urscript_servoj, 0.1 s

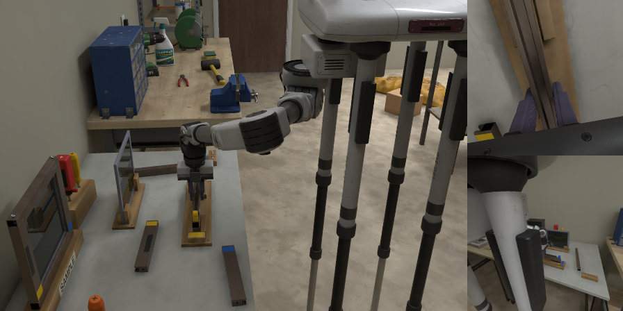R joints -69 98 110 134 97 70 26, 576 29 61, 0 -1 -100, -100 1 0, 22. Torso joints 670. Base. Camera 507 1308 852, -4 -89 -45, -100 5 -1
servoj([-1.1967, 1.7181, 1.9137, 2.3322, 1.6991, 1.2149, 0.4471])
rq_move(205)
set_torso([0.670])
set_base([0.000, 0.000, 0.0000])

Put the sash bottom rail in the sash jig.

servoj([-1.1974, 1.7136, 1.9215, 2.3327, 1.7086, 1.2124, 0.4365])
rq_move(255)
